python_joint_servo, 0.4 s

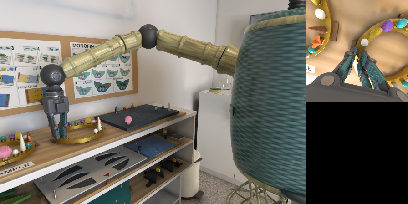R joints 110 16 56 80 116 67 84, 854 3 871, 0 1 -100, -52 -85 -1, 15. Torso joints 566. Base. Camera 332 661 1162, 19 -96 -21, -98 -20 0
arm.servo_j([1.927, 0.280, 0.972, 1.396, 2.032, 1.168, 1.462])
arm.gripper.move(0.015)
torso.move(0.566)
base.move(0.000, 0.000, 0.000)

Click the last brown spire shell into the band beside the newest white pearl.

arm.servo_j([1.923, 0.276, 0.968, 1.391, 2.031, 1.171, 1.461])
arm.gripper.move(0.000)
